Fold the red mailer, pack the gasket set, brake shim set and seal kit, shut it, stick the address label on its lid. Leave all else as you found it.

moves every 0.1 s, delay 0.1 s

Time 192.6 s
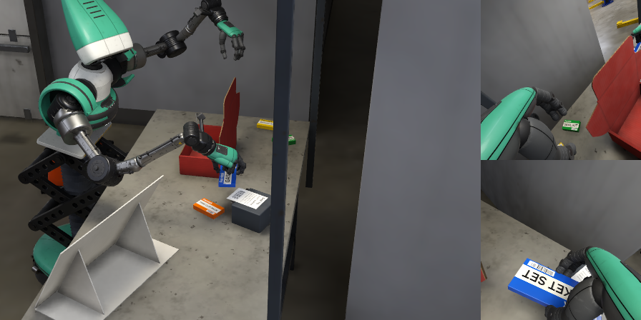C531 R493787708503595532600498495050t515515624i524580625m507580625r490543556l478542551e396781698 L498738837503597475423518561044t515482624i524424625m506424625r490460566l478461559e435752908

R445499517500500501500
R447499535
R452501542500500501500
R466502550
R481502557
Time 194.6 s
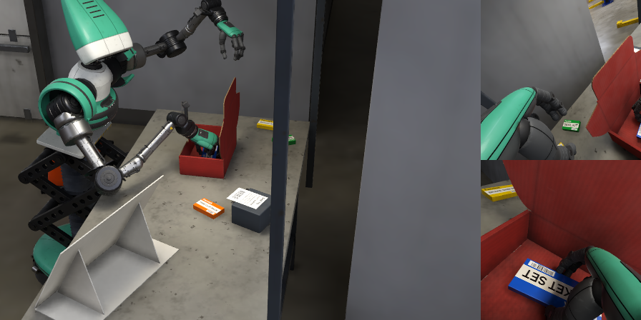C531 R476815783502595532600500494050t515515624i523580625m506580625r490543556l478542551e393801714 L498738837503597476423518561044t515482624i524424625m506424625r490460566l478461559e434752908

R500505499499500500500
R500502500499500500500
hold
hold
R500500500
hold
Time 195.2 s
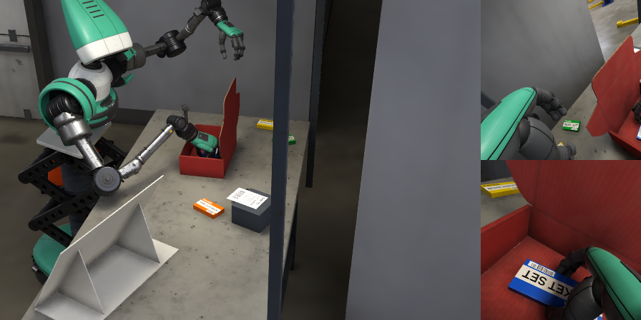C531 R476817783503595531600499494050t515514624i523580625m506580624r490543556l478542551e392802714 L498738837503597476423518561044t515482624i524424625m506424625r490460566l478461559e434752909

Rt500519497i500491499m500492499
hold
R500500500500500500500t500512499i500495500m500495500
Rt500502500i500499500m500499500
Rt501499500i499501500m500501500
Rt501499500i499502500
Rt500499500i500502500m500502500
Rt500498500i500503500m500503500
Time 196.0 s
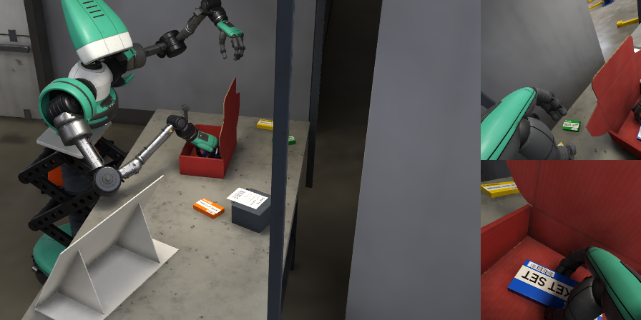C531 R476817783503595531600499494055t515512624i523582625m506581625r490543556l478542551e392802714 L498738837503597476423518561044t515482624i524424625m506424625r490460566l478461559e434752908

Rt500492500i500507500m500509500r500498502l500499502
Rt500488500i500511500m500515500r500499504l500499503
Rt500491500m499516500r500497504l501498506
Rm499512500r500499506l501499504
Rm499507500r500499503l500500503
Rm500503500r500500502l500500502
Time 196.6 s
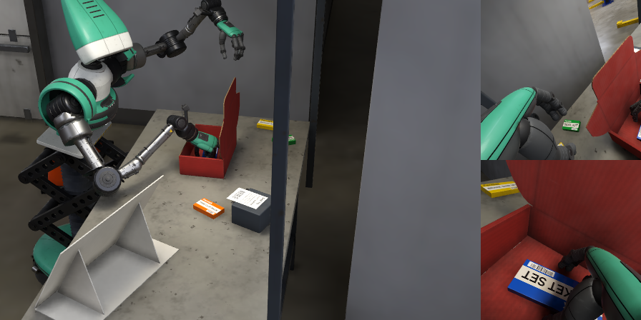C531 R476817783503595531600499494080t514500624i523593626m506598625r490540561l478540556e392802714 L498738837503597476423518561044t515482624i524424625m506424625r490460566l478461559e434752908

Rm500500501r500500502
Rm500498501
Rm500497501r500500502l501500501
Rm501496500r500500502
Rm501495500
Rm500495500l500499501
Rm500496500
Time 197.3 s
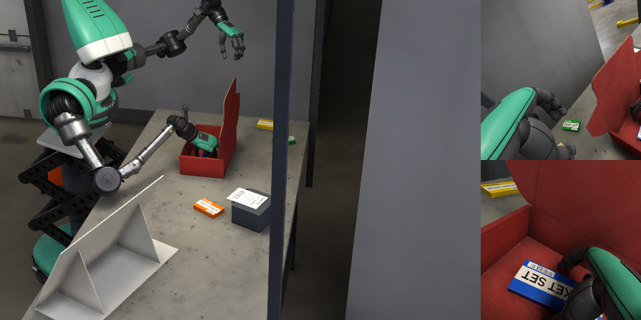C531 R476817783503595531600499494080t514500624i523593626m507597625r490540566l479540559e392802714 L498738837503597476423518561044t515482624i524424625m506424625r490460566l478461559e434752908

R499492500m500496500 L504505501501503498500t500505500i500495500m500495500
R498470500 L513518503503511493500t500511500i500489500m500490500
R497449500 L522530505506519489500t500514500i500486500m500486500
R496440499 L526535507507522487500
R495445491500499500500 L527536506507523486500
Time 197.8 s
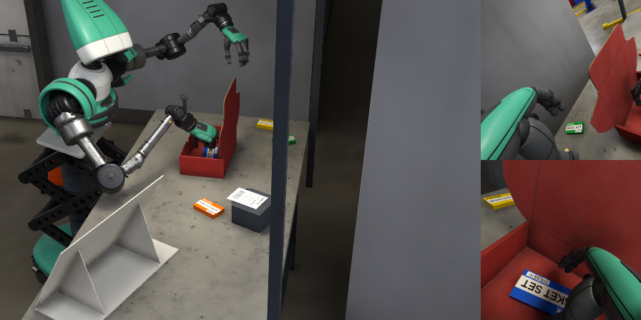C531 R475803783503595531600498494078t514500624i523594626m507593625r490540566l479539560e396800715 L504746839509598480437521575068t515494624i524412625m506412625r490460566l478461559e434755909

R493459472499497499500 L527536506507522485500
R491473454498496497500 L526536506508522485500
R490484443497495496500 L526536506508522486500
R490489441497494496500e467491464 L525536506507523486500
R490491441497494496500 L526536507507523486500
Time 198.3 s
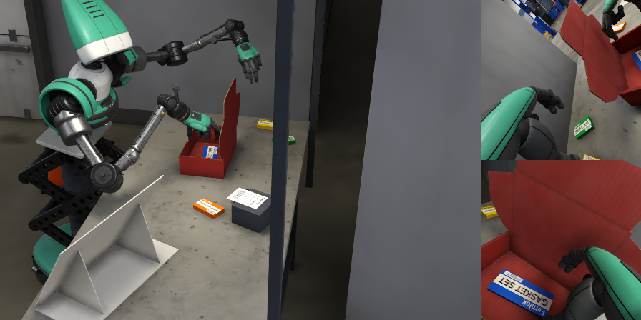C531 R472787764506596529600494500078t514500624i523594626m507593625r490540566l479539560e394793706 L518765842526596485477521595073t515497624i524409625m506409625r490460566l478461559e437762905

R490490441497494496500 L526536507508522485500
R490490441497494495500 L526536507508522485500
R490490441497494495500 L526537507508522486500
R490491441497494496500 L526537507507522486500
R490490441497494496500 L524540506507520487500
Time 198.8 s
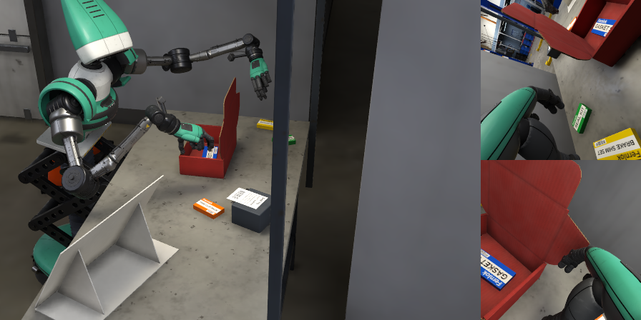C531 R467782734511596524598486511078t514500624i523594626m507593625r490540566l479539560e376788692 L532783846542589483519510598073t515497624i524409625m506409625r490460566l478461559e442766895

R490490441497494496500 L517544505505514490500
R491492450497495496500 L509541503503508494500
R494495471 L503525502
R498498491
hold
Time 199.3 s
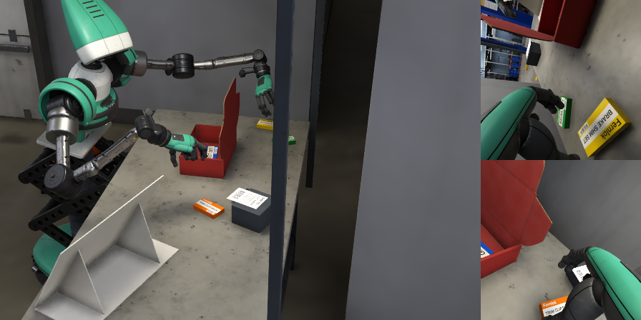C531 R463779712514597522596481520078t514500624i523594626m507593625r490540566l479539560e364784686 L538800847549585480537501593073t515497624i524409625m506409625r490460566l478461559e446769887

hold
hold
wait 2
L499498501
hold
hold
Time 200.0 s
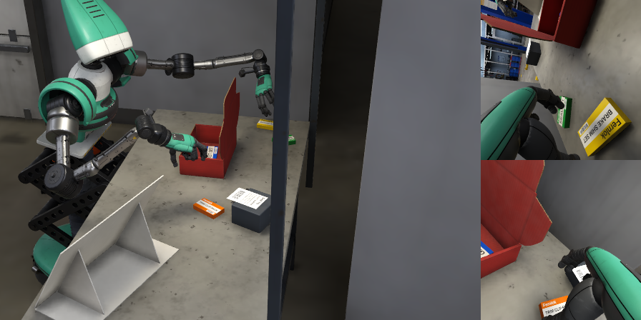C531 R463779712514597522596482520078t514500624i523594626m507593625r490540566l479539560e364783686 L538800847549585480537501593073t515497624i524409625m506409625r490460566l478461559e446769887

hold
L500515501500499500500e498503503
L500530501500498500500
L499537502
L499532501500499500500
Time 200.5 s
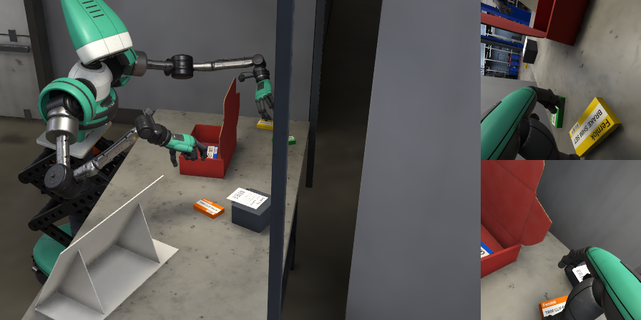C531 R463779712514597522596482519078t514500624i523594626m507593625r490540566l479539560e364783686 L538807848549585481535501594073t515497624i524409625m506409625r490460566l478461559e445770888

L499527501500499500500
L500522501
L500514500
hold
hold
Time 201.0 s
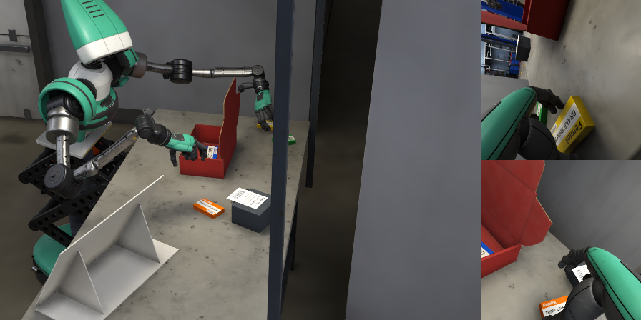C531 R463779712514597522596481519078t514500624i523594626m507593625r490540566l479539560e364783686 L538818848549585481535501594073t515497624i523409625m506409625r490460566l478461559e444775887

hold
Lt500495500i501504500m500503500
Lt500489500i501509500m500509500
Lt500486500i501513500m500512500
Lt500494500i501513500m500512500
Lt500502500i501506500m500505500
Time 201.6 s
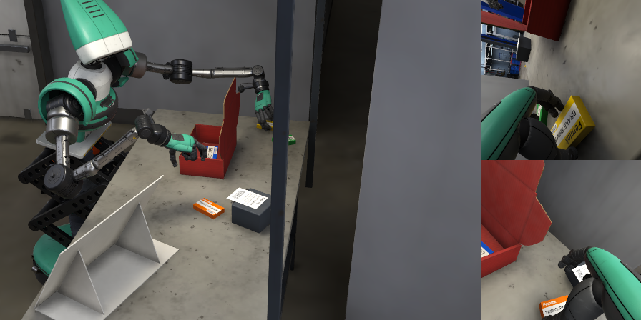C531 R463779712514597522596481519078t514500624i523594626m507593625r490540566l479539560e364783686 L538818847549585480535502594054t515486624i523416625m506419625r490460566l478461559e444775886

Li501505500m500499500
Li501505500
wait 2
Lt500496500i500501500m500501500
Lt501488499i500505500m500505499r500500498l501500499
Lt501480498i500509499m500509498r500500497l501500497
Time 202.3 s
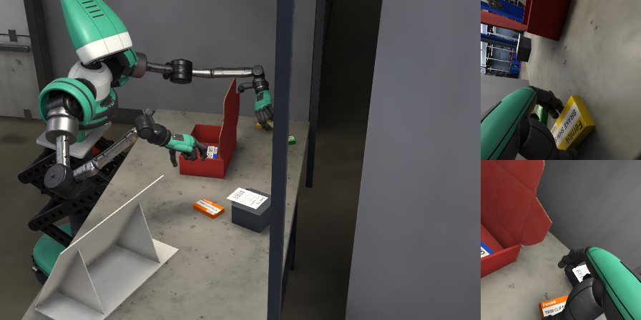C531 R463779712514597522596481519078t514500624i523594626m507593625r490540566l479539560e364783686 L538818847549585480535502594055t515489624i523420625m506419625r490460566l478461559e444775886

Lt501480497i500511499m500510498r500500497
Li500513499m500512498r500500497l501500497
Lt500482497r500500497
Lr500500497l501499498
Lr500500497l500500498
Ll500500498
Lr500499497l500500498
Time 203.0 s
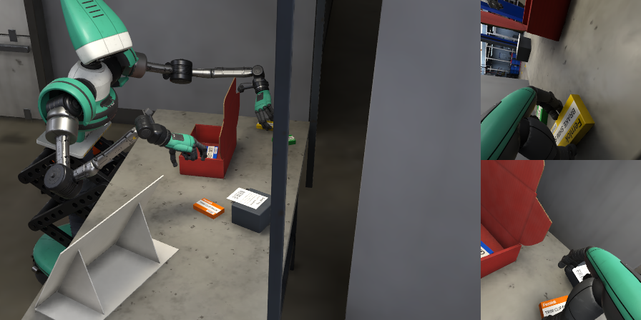C531 R463779712514597522596481519078t514500624i523594626m507593625r490540566l479539560e364783686 L538818847549585480535502594047t516483624i523421625m506422625r490460559l479460554e444775886

hold
L500494503
L500477503r500499499l500499499
L500456501
L499441499t501482497i499510499m500506499r500499499l500499499
L489442498500498500500t501484498i499509499m500505499r499499499l500499499e497484517
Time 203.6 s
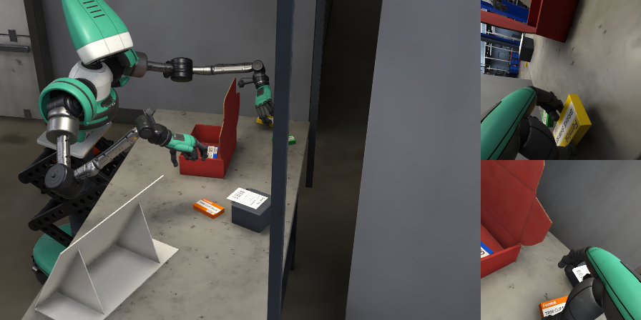C531 R463779712514597522596482520078t514500624i523594626m507593625r490540566l479539560e364783686 L538810848549585481535501594045t515483624i524422626m506424625r490459557l478460552e444773888

L473453496500495500500t501486498i499508499r499498499
L456472494500493500500t501489498m500504499
L444489491500492500500t501490499i499507499m500503499
L437500489500491500500t501491499
L435505487500490501500e452489547
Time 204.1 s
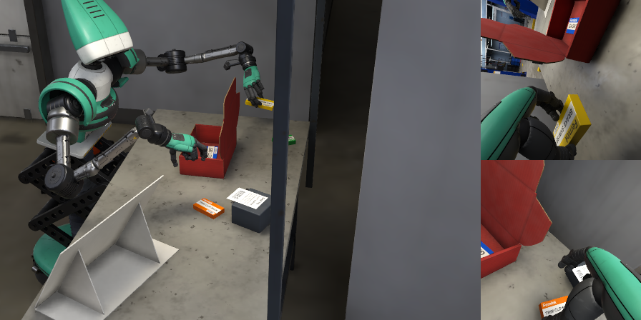C531 R463779712514597522596482520078t514500624i523594626m507593625r490540566l479539560e364784686 L523790846552585486526500597046t515483624i524422626m506424625r490457556l478458551e434771905

L436505483499490501500t502489499
L438504476499490501500t502488498i498508498m500503499
L443502467499490501500t502485498i498510499m500506500
L451500458499490501500
L460499450499490501500t501483497i499511499m500506499
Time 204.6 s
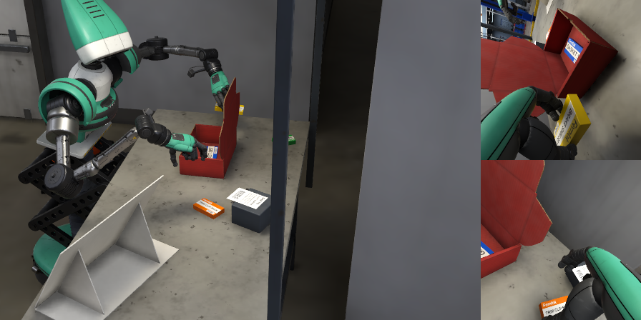C531 R463779712514597522596482519078t514500624i523594626m507593625r490540566l479539560e364784686 L492792836553585496508500600046t516484624i524422625m506424625r490457556l478458551e415763922

L469498443499490501500t500485497i499510498
L478498439499490501500t500488498i499509498m501504498
L487498436500489500500t500490499i499508499m501503499
L491498435500489500500
L493498434500490500500t501487498i499508499m500504499
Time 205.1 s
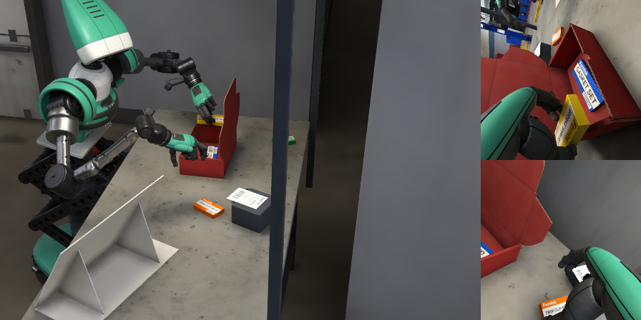C531 R463779712514597521596482520078t514500624i523594626m507593625r490540566l479539560e364784686 L478791808552585505490500599046t516484624i524422625m506425625r490457556l478458551e431776906

L494506442499491500500t501486498i499509499
L497522456499493500500
L500538474500496500500t501487498e500515479
L503546489e492515497
L503545498e489515506
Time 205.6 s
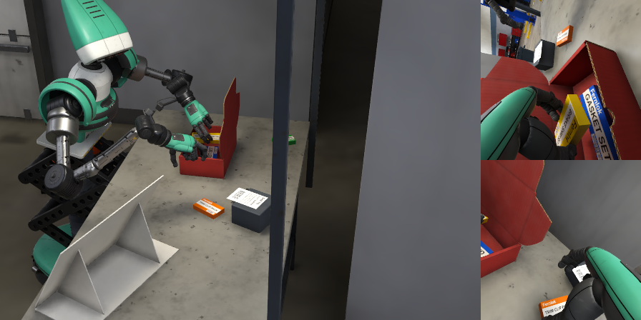C531 R463779712514597521596482519078t514500624i523594626m507593625r490540566l479539560e364783686 L475799783551585512476500597046t516484624i524422626m506425625r490457556l478458551e442785880

L502537502e489513508
L500525501t501488499i499508499e492508505
L500511501
Lt501486498i499508499
Lt501483497
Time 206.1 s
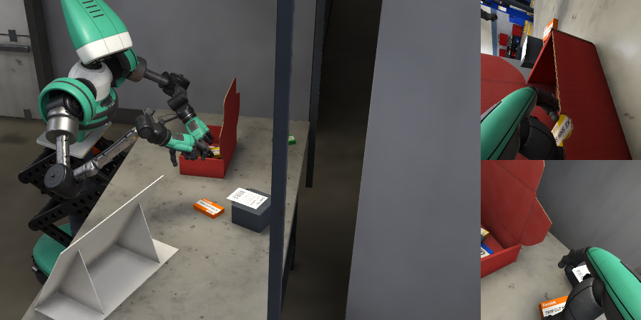C531 R463778712514597521596481519078t514500624i523594626m507593625r490540566l479539560e364783686 L476813782552585512476501597046t516485625i524423626m506425624r490457556l478458551e438790882

L501506501
L501500500500500500500t501485498i499508499
hold
hold
hold
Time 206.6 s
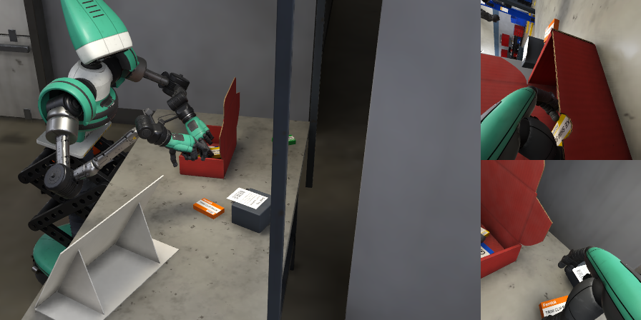C531 R463779712514597522596482519078t514500624i523594626m507593625r490540566l479539560e364783686 L476813782553584511476502597046t516484625i524422626m506425624r490457556l478458551e438790882

hold
L500500500500500500500
hold
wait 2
Lt501487498i499507499m500503500
Lt500495500i500503500m500501500
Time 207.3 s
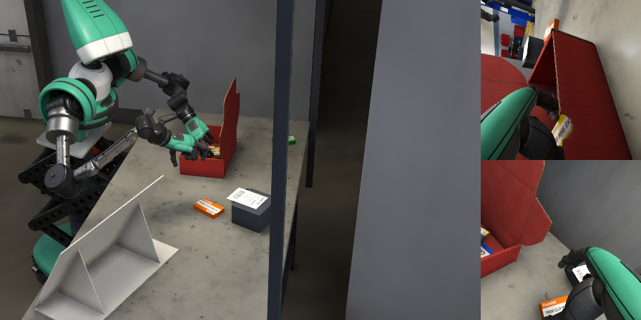C531 R463779712514597522596482519078t514500624i523594626m507593625r490540566l479539560e364783686 L476812782553584511476502597046t516484625i524422626m506425624r490457556l478458551e438790882

Lt500501500i500499500m500499500
Lt500501500i500499500
Lt500502500i500498500m500497500
Lt500502500i500498500m500496500
Lt500505500i500495500m500493501r500501501l500500501
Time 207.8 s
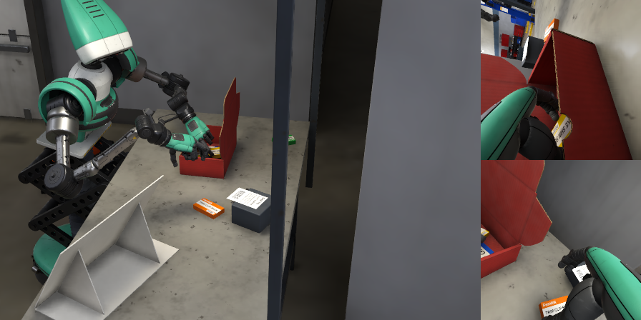C531 R463779712514597522596482519078t514500624i523594626m507593625r490540566l479539560e364783686 L476813782553584511476502597050t516487625i524420626m506423624r490457556l478458551e438790882

Lt500509500i500491500m500489501r500502504l500501504
Lt499510500i500490500m500489501r500501503l501503504
Lm500492500r500501506l500501504
Ll500500502
Lr500500504l501500502
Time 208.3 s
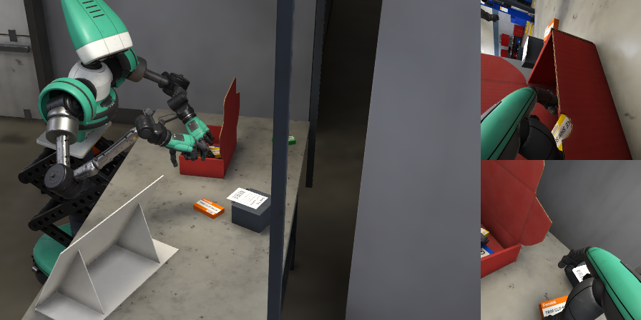C531 R463779712514597522596482519078t514500624i523594626m507593625r490540566l479539560e364783686 L476813782552584511476502597073t515498625i524409626m506410625r490459561l478460555e438790882

Lr500500502l501500502
Lr500500502
Lt500499500l500500502
Lr500500501
Lr500501501
Ll501500501
L499490501501499501500t500501500i500498500
L497469502t500494500i500502500m500504500l501500500
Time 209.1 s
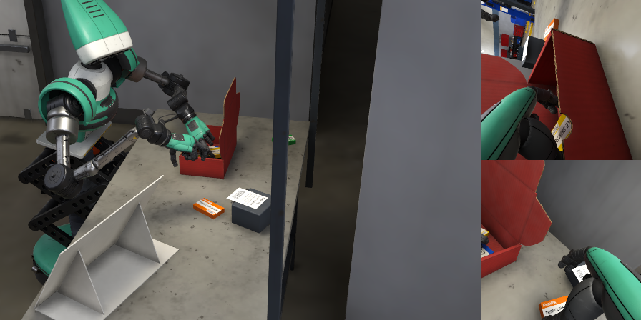C531 R463779712514597522596482519078t514500624i523594626m507593625r490540566l479539560e364783686 L476813782552584511476502597074t515498625i524409626m506409625r490460566l479461559e438790882

L497453508501500501500t500499500i500500499m500501500
L498450518500500501500t500496500i500501500m500503500
L502461534500499502500t500502500m500499500l500500501
L505478550500499503500i500501500
L508492560500499503500
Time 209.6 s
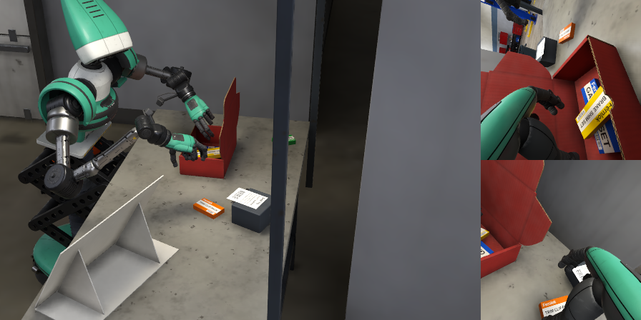C531 R463779712514597522596482519078t514500624i523594626m507593625r490540566l479539560e364783686 L476793791550586512475501597070t515495625i524409626m506411625r490460566l479461559e441783885

L509497564499499503500
L511497564499499504500e462473559
L515497563500500504500
L522498560500499504500
L532499555499499504500
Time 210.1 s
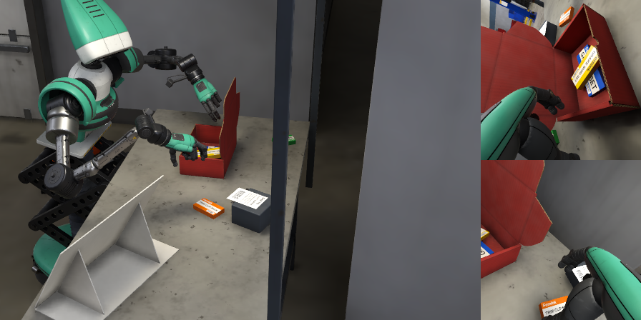C531 R463779712514597522596481519078t514500624i523594626m507593625r490540566l479539560e364783686 L482791823545589511474501597071t515496625i524410625m506410625r490460566l479461560e425772913

L541499548499499504500
L548500541499499503500
L554501528499499503500
L559501510499499503500
L561502492500499504500
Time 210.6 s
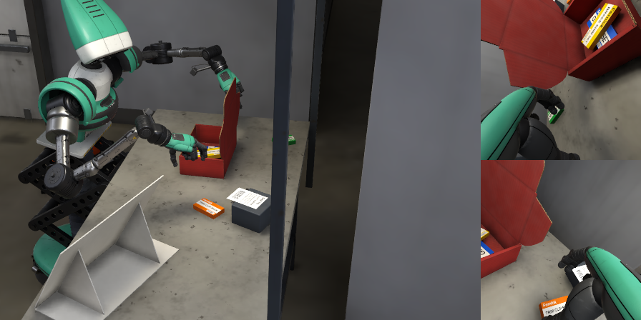C531 R463779712514597521596481519078t514500624i523594626m507593625r490540566l479539560e364783686 L504791843539592510473501596072t515497625i524410625m506410625r490460566l479461560e420767918

L560503480500499503500
L558502471500499503500
L554501464499499502500
L549500459499499502500
L546501458500499502500
